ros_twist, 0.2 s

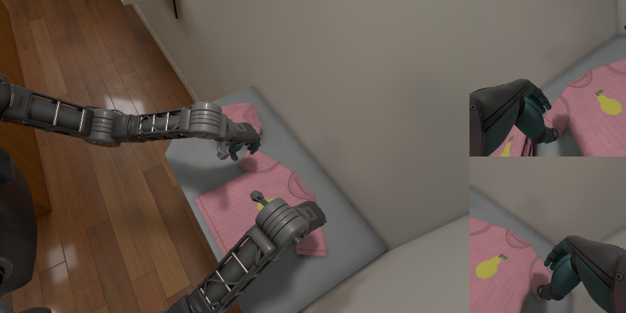R 599 -274 131, -1 -1 -100, 100 1 -1, 40, tips 15 19 125, 21 74 125, 4 75 125, -12 75 122. L 586 -19 134, 0 0 -100, -100 0 0, 40, tips 15 -20 125, 21 -74 125, 4 -75 125, -12 -75 122. Base. Camera 332 -381 816, 28 45 -85, 87 -49 2

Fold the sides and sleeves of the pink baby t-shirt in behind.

right_twist: {linear: {x: 0.001, y: 0.000, z: -0.082}, angular: {x: 0.00, y: 0.00, z: 0.00}}
right_gripper: {position: 0.040}
right_thumb: {thumb_x: 0.000, thumb_y: 0.000, thumb_z: 0.000}
right_index: {index_x: 0.000, index_y: 0.000, index_z: 0.000}
right_middle: {middle_x: 0.000, middle_y: 0.000, middle_z: 0.000}
right_ring: {ring_x: 0.000, ring_y: 0.000, ring_z: 0.000}
left_twist: {linear: {x: 0.000, y: 0.000, z: -0.086}, angular: {x: 0.00, y: 0.00, z: 0.00}}
left_gripper: {position: 0.040}
left_thumb: {thumb_x: 0.000, thumb_y: 0.000, thumb_z: 0.000}
left_index: {index_x: 0.000, index_y: 0.000, index_z: 0.000}
left_middle: {middle_x: 0.000, middle_y: 0.000, middle_z: 0.000}
left_ring: {ring_x: 0.000, ring_y: 0.000, ring_z: 0.000}
cmd_vel: {linear: {x: 0.000, y: 0.000}, angular: {z: 0.00}}
